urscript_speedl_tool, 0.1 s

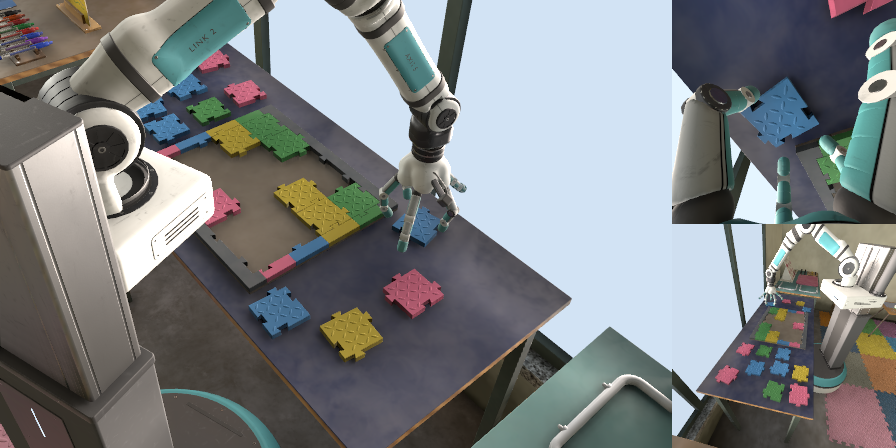R 195 898 957, 1 100 0, -79 1 62, 99, tips 0 -57 147, 113 -36 129, 34 46 147, -34 46 147, -110 -36 132. Base. Camera 938, 2 70 71, 100 -3 0

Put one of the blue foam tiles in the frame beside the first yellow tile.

speedl(in_tool([0.003, -0.009, 0.040, 0.00, 0.00, 0.00]), a=5)
rq_move(97)
set_thumb([0.000, 0.000, 0.000])
set_index([0.000, 0.000, 0.000])
set_middle([0.000, 0.000, 0.000])
set_ring([0.000, 0.000, 0.000])
set_little([0.000, 0.000, 0.000])
set_base([0.000, 0.000, 0.00])
